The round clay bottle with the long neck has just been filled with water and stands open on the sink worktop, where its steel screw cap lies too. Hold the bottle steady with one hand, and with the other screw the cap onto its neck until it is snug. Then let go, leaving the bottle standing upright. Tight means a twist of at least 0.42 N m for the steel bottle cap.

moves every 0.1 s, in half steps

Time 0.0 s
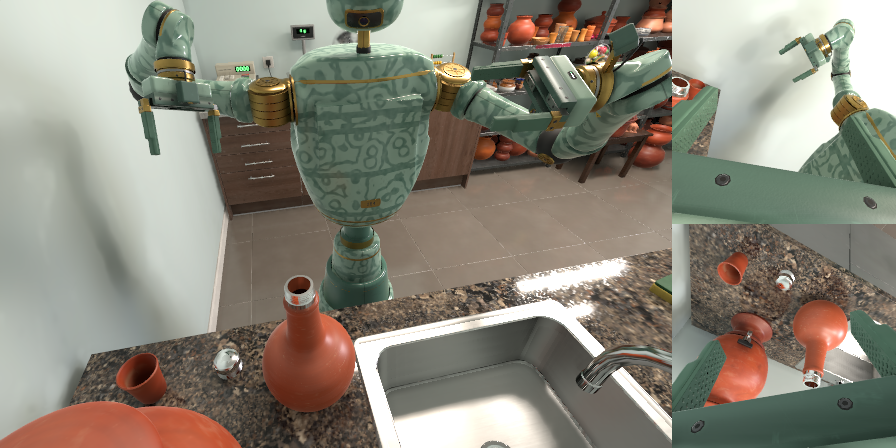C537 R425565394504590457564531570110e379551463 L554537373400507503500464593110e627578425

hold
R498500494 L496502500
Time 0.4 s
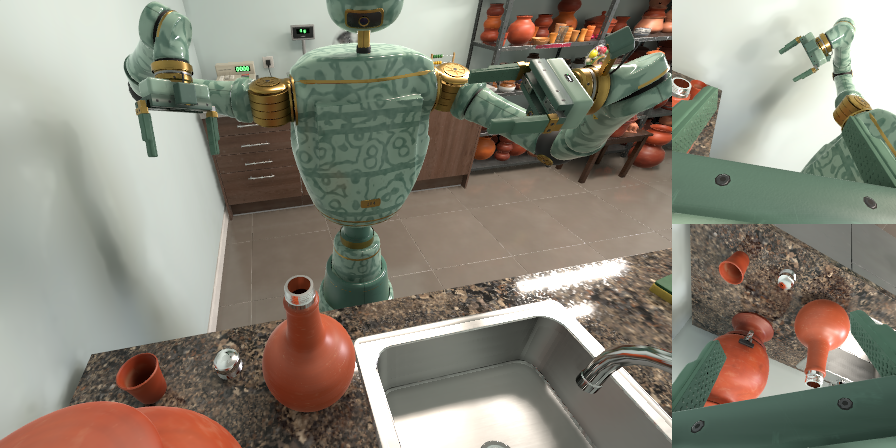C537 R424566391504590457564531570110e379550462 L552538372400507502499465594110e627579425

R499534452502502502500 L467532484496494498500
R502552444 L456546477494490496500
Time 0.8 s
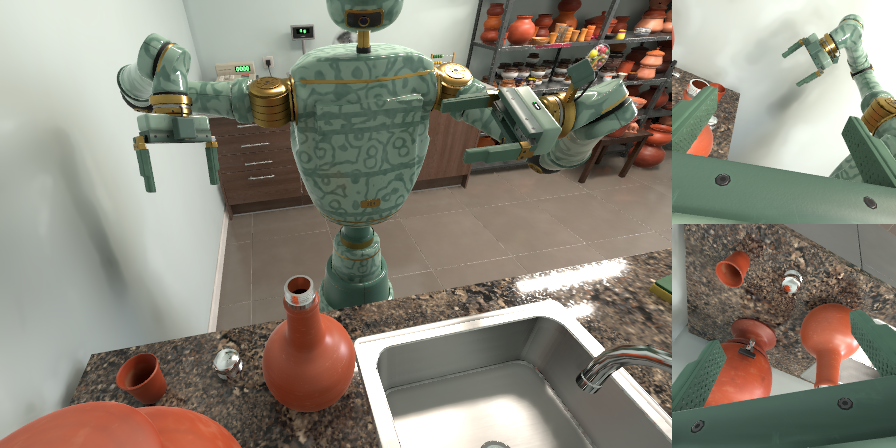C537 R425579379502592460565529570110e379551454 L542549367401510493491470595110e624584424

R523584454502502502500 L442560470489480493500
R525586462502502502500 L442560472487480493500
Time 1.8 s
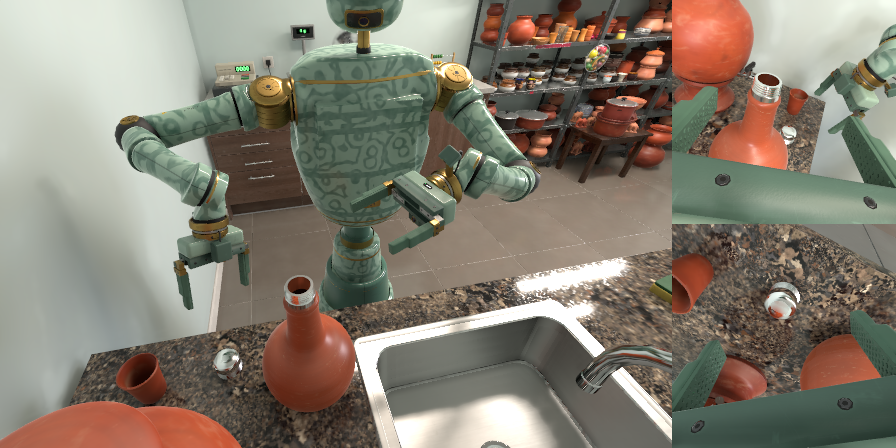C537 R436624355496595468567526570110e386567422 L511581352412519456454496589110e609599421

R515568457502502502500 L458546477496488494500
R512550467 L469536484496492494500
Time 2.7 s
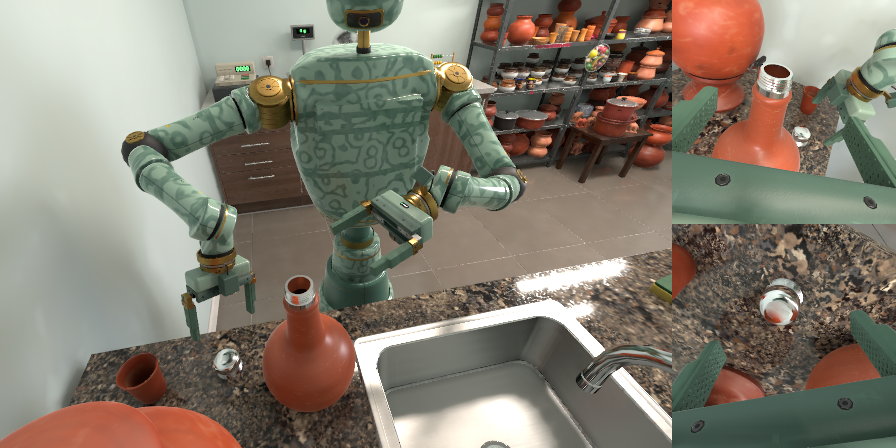C537 R438637347495595470567526570110e391573414 L503590348416521449448500586110e601603420

R499516488508500499493 L487516489500500500494
R499528484514500497500 L476532478
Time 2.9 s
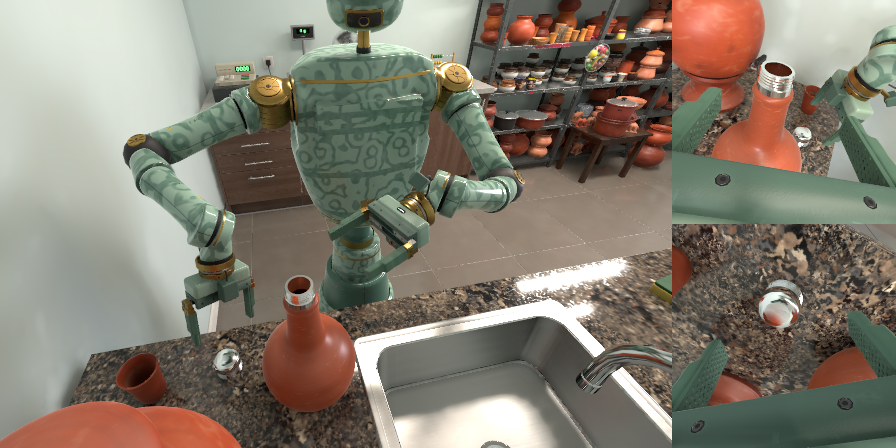C537 R438639346495596472567524570106e393574413 L502592347416521449448500586104e600603420

R497536482520500497490 L464546468500500500494
R495544480526500496500 L451556461
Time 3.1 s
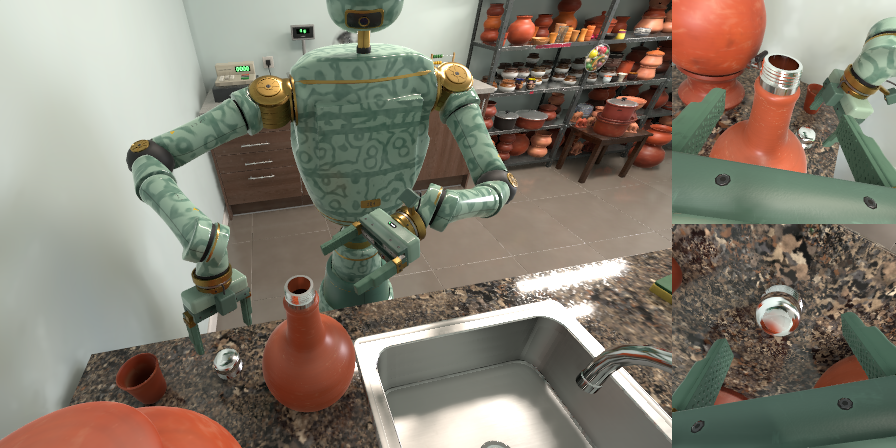C537 R438643344497598480567517572096e395576410 L498597343416521450449500586098e595604419

R495550480528500496493 L447560458500500500494
R497556482524500496500 L445558458
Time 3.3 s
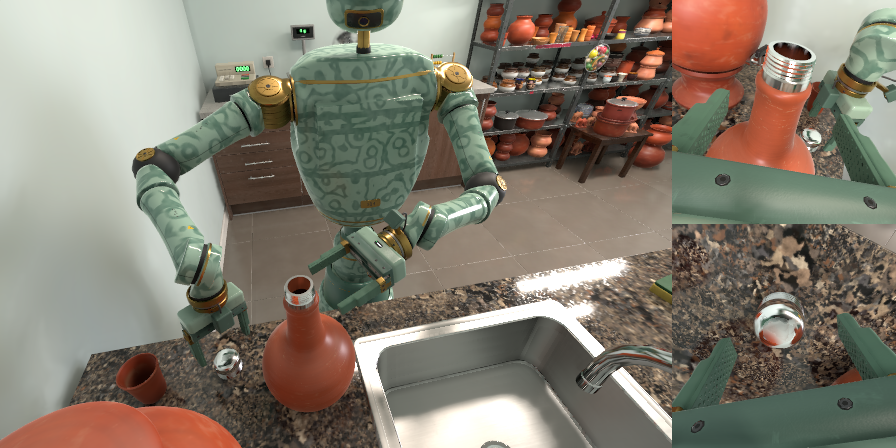C537 R437650341499600493568506573089e400579405 L490605338416521450449500586092e588604417

R499560484520500499493 L447550460500498500494
R499554490 L454538467
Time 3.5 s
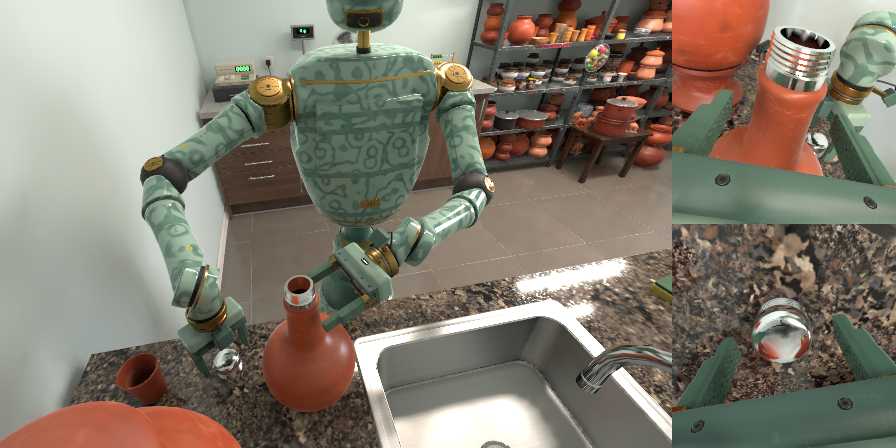C537 R437657339500600500568500574082e405582401 L484610334416521450449500586086e580604416

R500542494502500500493 L464524474500498500494
R498528498 L475514484
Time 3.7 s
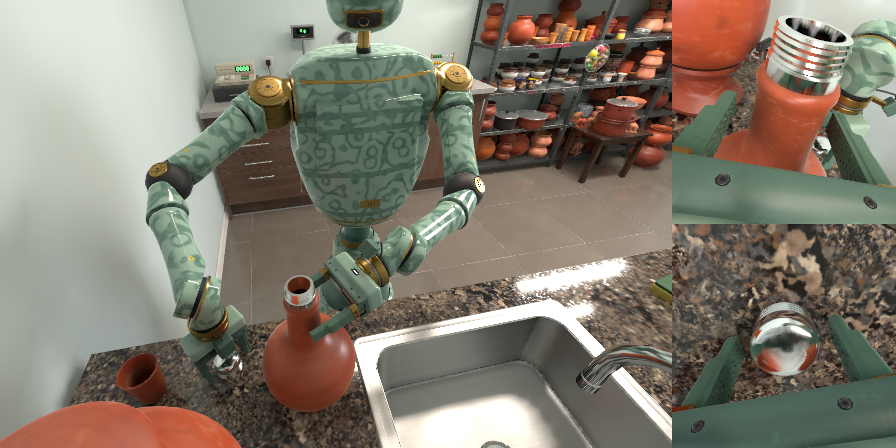C537 R437661339500600501568499574075e407584400 L480613331416521450448500586080e574603415

R500518500 L483508489
R500508500
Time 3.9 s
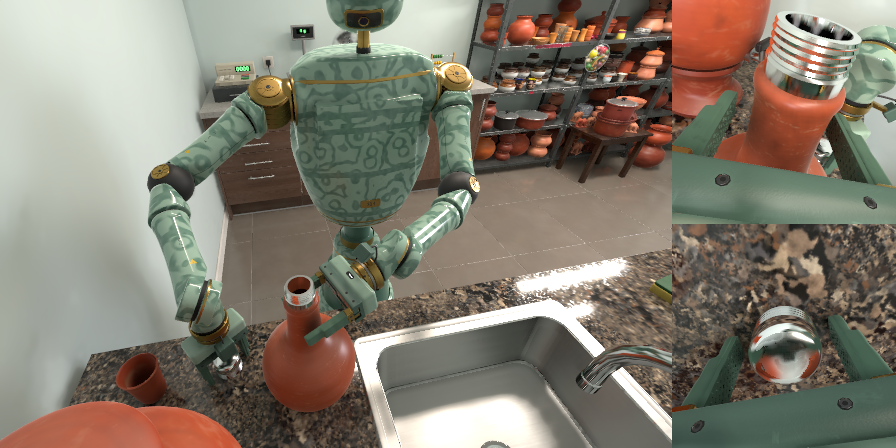C537 R436663339500600500568500574075e408586400 L479613330416521450448500586080e571602415

R500502500 L500500498
hold
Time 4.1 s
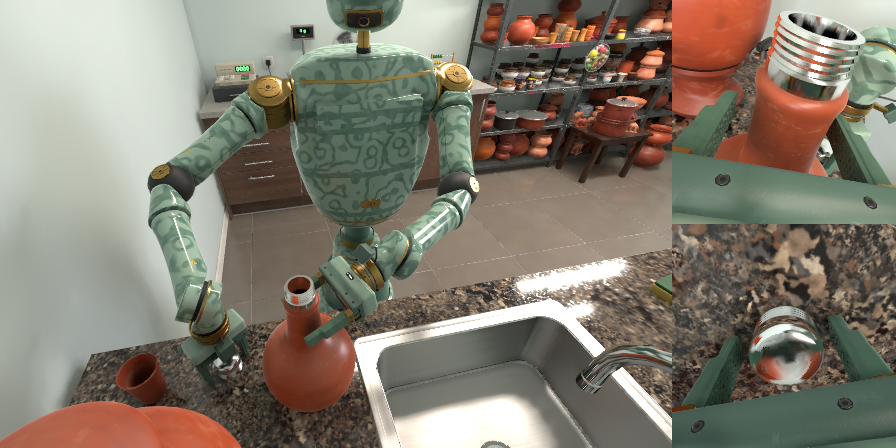C537 R436663338500600500568500574075e408586400 L479614330416521449448500586080e570602414

R500500502500500500460 L500498502500500500460
R500500502500500500460 L500500502500500500460
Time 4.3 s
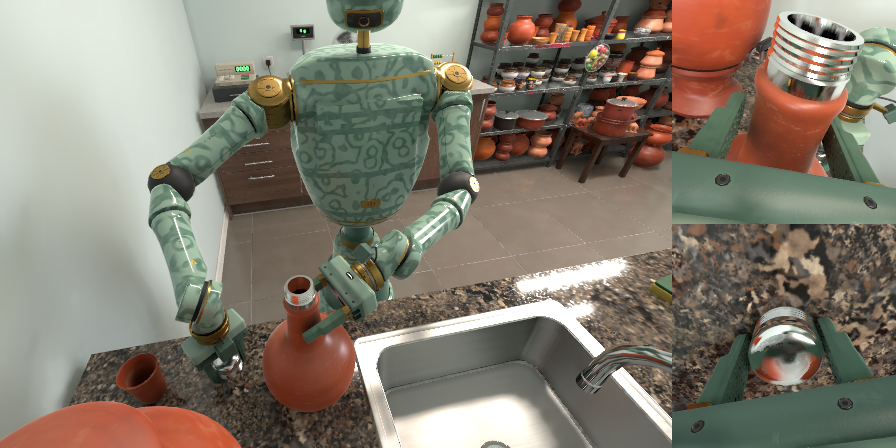C537 R436663339500600500568500574053e408586400 L479613330416521450448500586057e570602414

R500498502500500500460 L500500502500500500460
R500498500500500500490 L502500500500500500490
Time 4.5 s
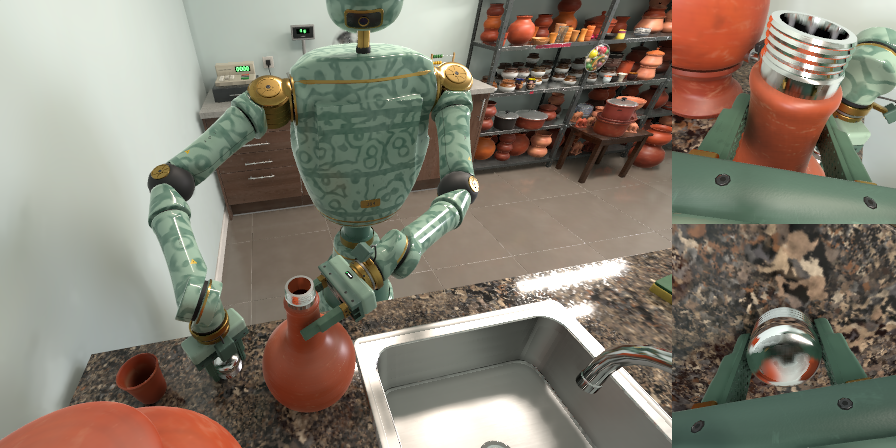C537 R436663339500600500568500574053e408586400 L479613330416521449448500586057e571602414

R500498500500500500490 L502500498500500500490
R502500500500500500490 L502500498500500500490
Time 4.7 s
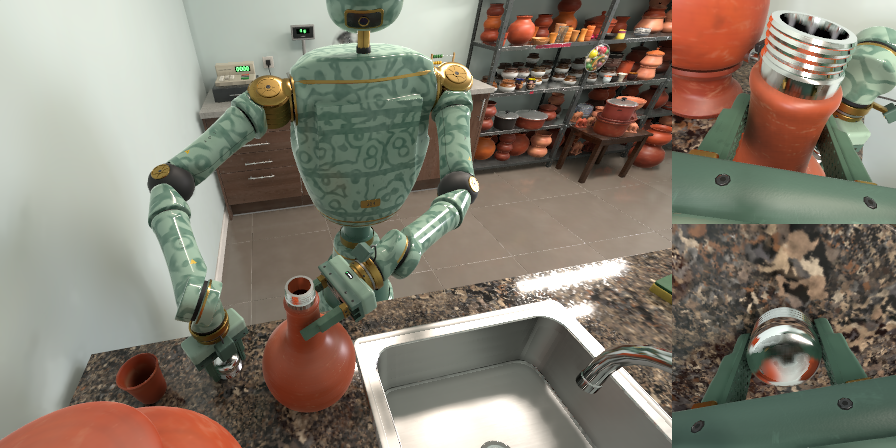C537 R436663339500600500568500574053e408586400 L479613330416521450448500586057e570602414

hold
hold
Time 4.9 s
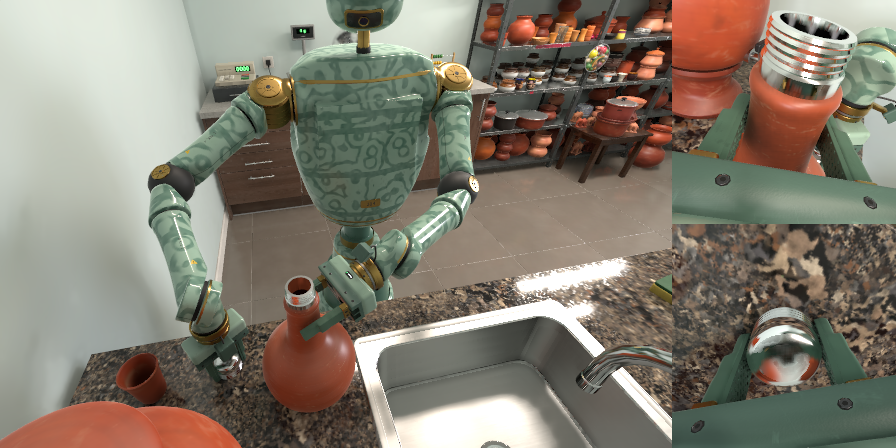C537 R436663339500600500568500574053e408586400 L479613330416521450448500586057e570602414

R500498500
hold
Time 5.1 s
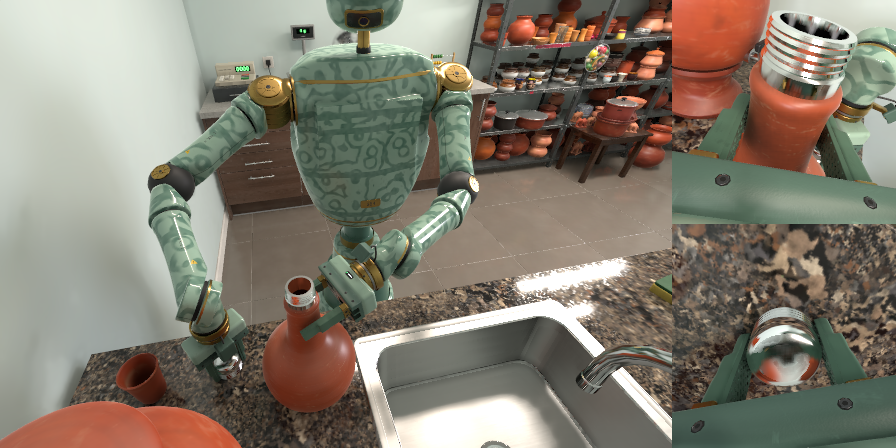C537 R436663339500600500568500574053e408586400 L479613330416521450449500586057e570602414

hold
hold
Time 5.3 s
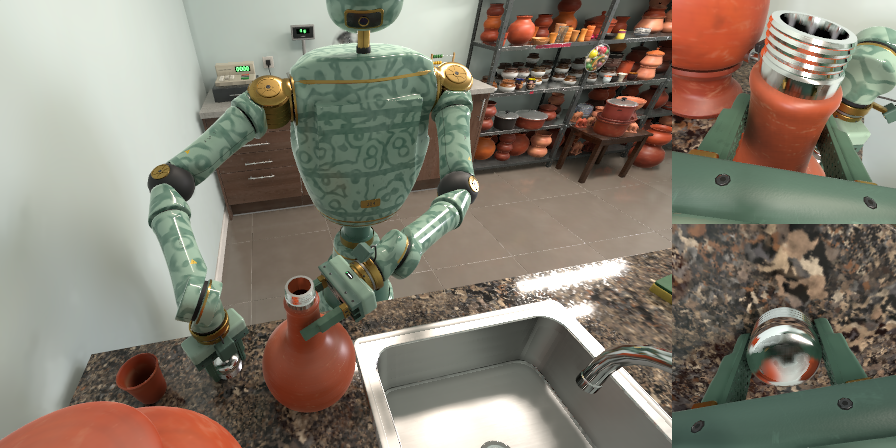C537 R436663339500600500568500574053e408586400 L479613330416521450449500586057e570602414

R500488500
R500470500498500500500
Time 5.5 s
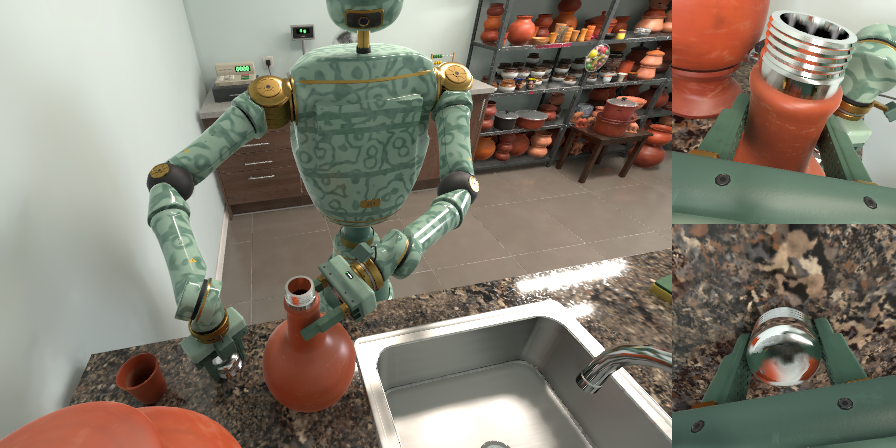C537 R436661339500600500568500574053e407585400 L479613330416521450449500586057e570602414

R500446498494492500500
R502424496490484503500
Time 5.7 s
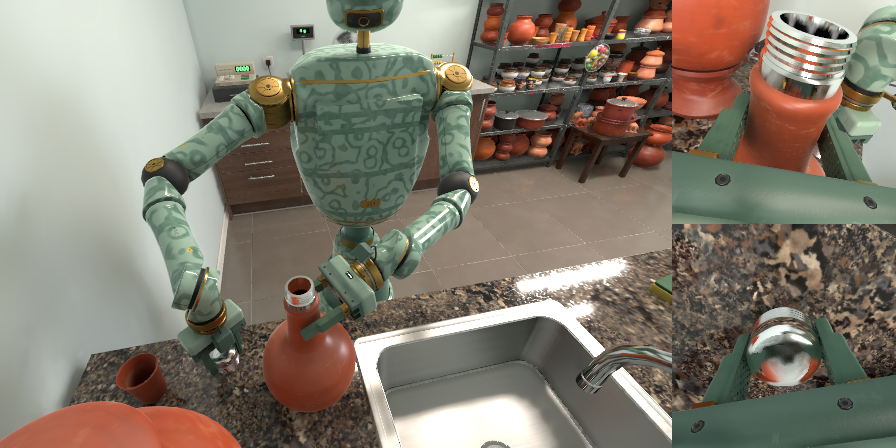C537 R436655338500600497565503576053e405583401 L479613330416521450449500586057e570602414

R504418494484478505500
R506420494480476505500
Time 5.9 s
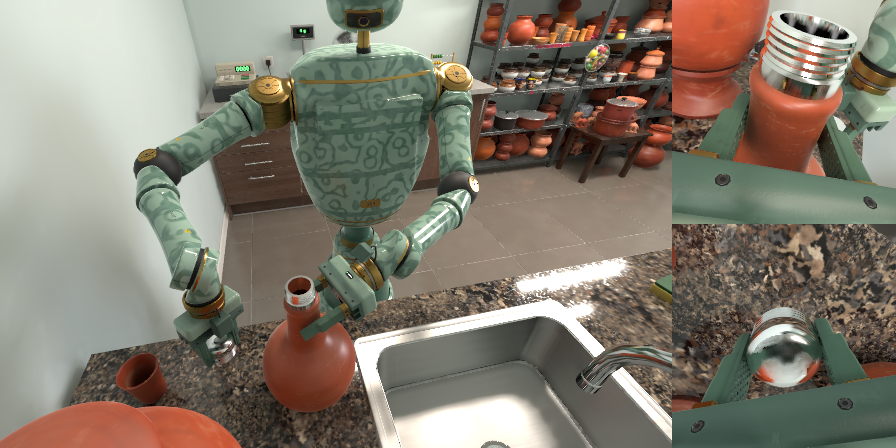C537 R437645338498599490557510581053e402578403 L479613330416521450449500586057e570602414

R508426493478474506500
R509432491478472508500
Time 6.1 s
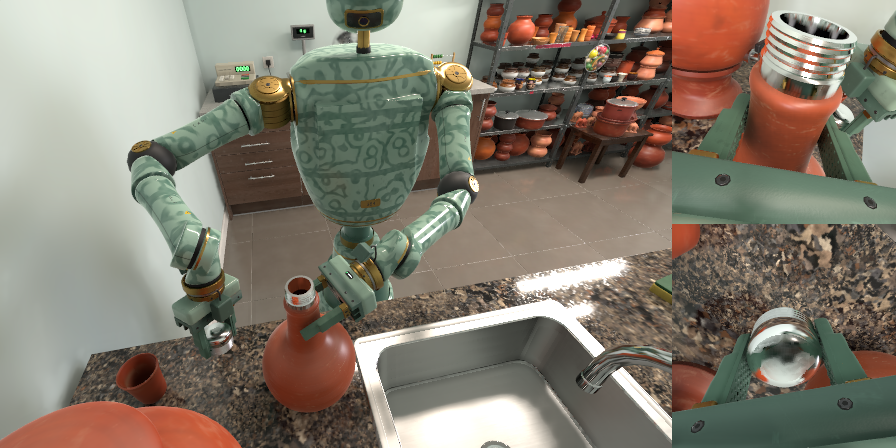C537 R438637337497598481548518586053e399575405 L479613330416521450449500586057e570602414

R513432491481470509500
R515432491485468509500
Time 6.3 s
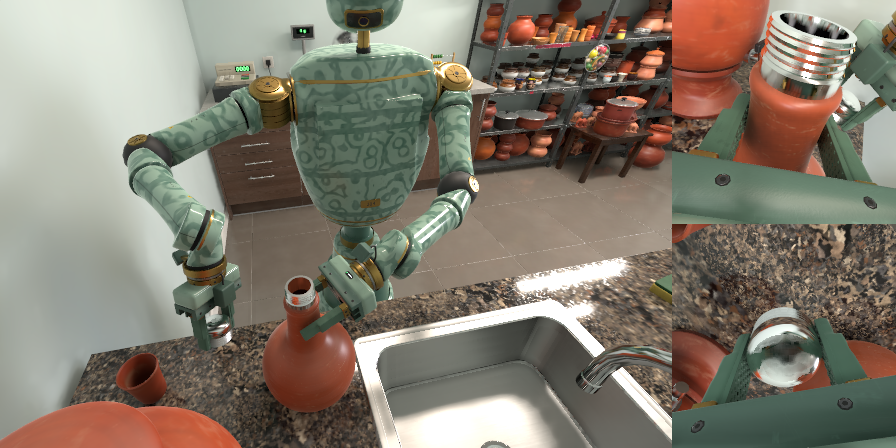C537 R439630336496596474537526589053e397572406 L479613330416521450449500586057e570602414

R518432493491468509500
R520432495495466510500
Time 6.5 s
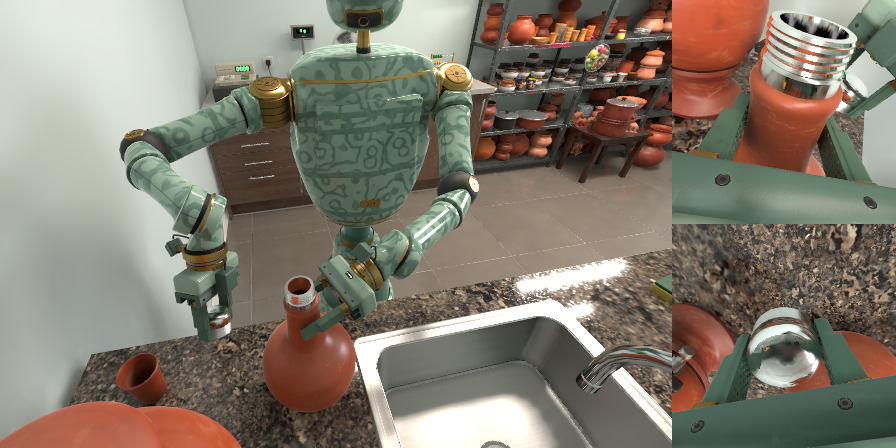C537 R441622335496595470524530592053e397569406 L479613330416521450449500586057e570602414

R522432494499464510500
R526434494501464510500
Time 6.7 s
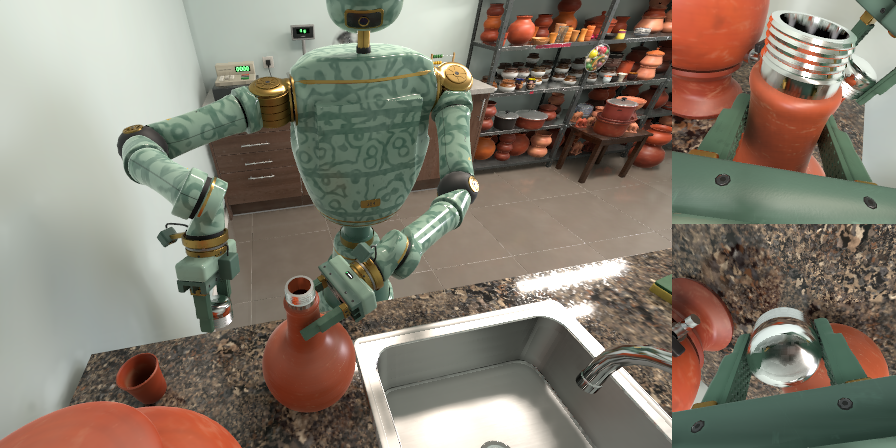C537 R444615335497595469510531595053e397567405 L479613330416521450449500586057e570602414

R528434492501466510500
R529434492501466508500
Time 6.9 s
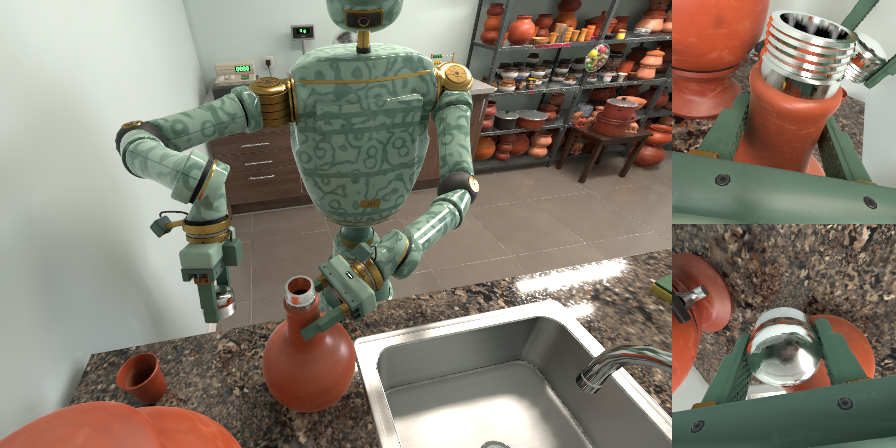C537 R447607334497595469496531595053e399564403 L479613330416521450449500586057e570602414

R532436494507466508500
R534440496511466507500
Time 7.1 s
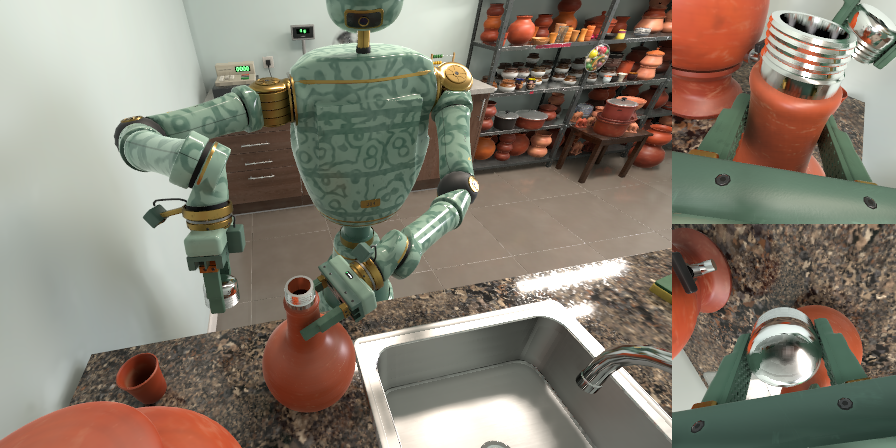C537 R449602333499596471486529595053e401560400 L479613330416521450449500586057e570602414

R540444495515468507500
R546448493519470507500
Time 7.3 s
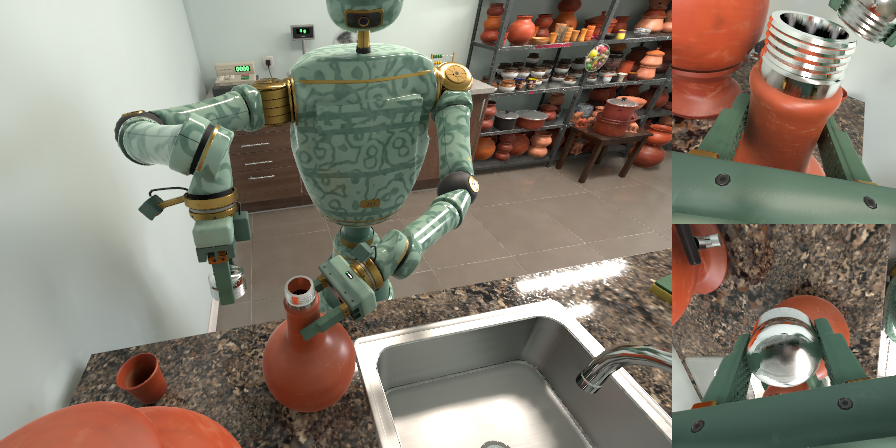C537 R455595333500598478471521593053e405557396 L479613330416521450449500586057e570602414

R552454492522470504500
R558460492522472504500
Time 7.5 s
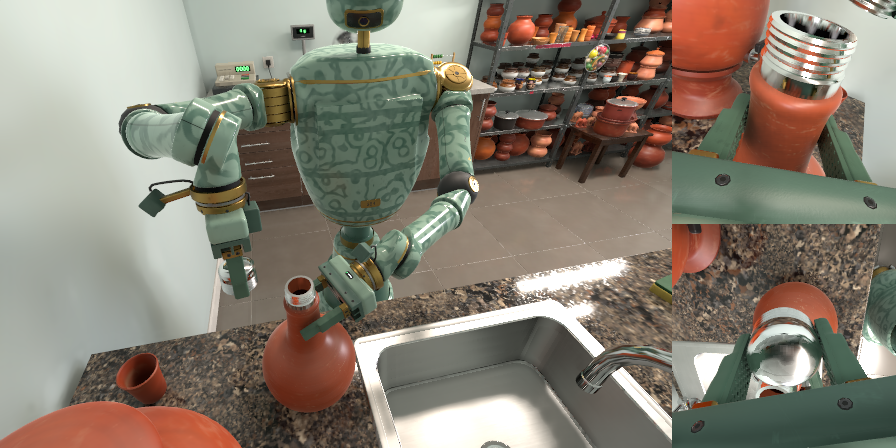C537 R461590332501599487460512591053e412552392 L479613330416521450449500586057e570602414

R566466491520474505500
R569476489518476503500
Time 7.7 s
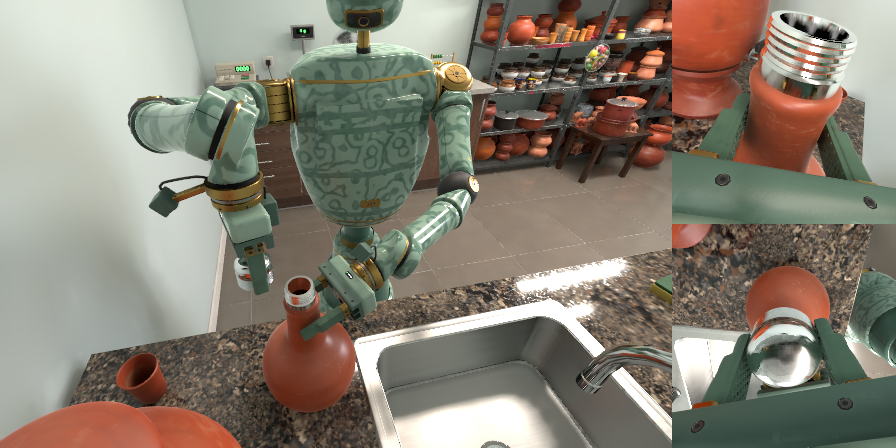C537 R466587331500600493453506588053e420548387 L479613330416521450449500586057e570602414

R561486490512482501500
R546494493506490502500
